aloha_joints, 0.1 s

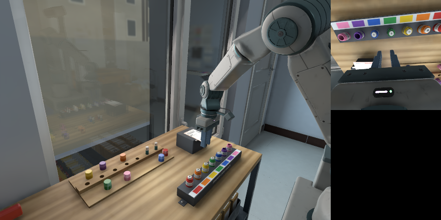R joints 60 30 -50 113 31 50 -36, -11 -446 109, 1 -1 -100, 100 0 1, 24. Torso joints 466. Base. Camera 610 -119 485, -70 -63 -33, -67 74 2
[1.045, 0.530, -0.869, 1.977, 0.538, 0.872, -0.633, 0.22, 0.466, 0.000, 0.000, 0.000]

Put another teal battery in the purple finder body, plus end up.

[1.043, 0.618, -0.827, 1.825, 0.568, 0.941, -0.551, 0.22, 0.466, 0.000, 0.000, 0.000]
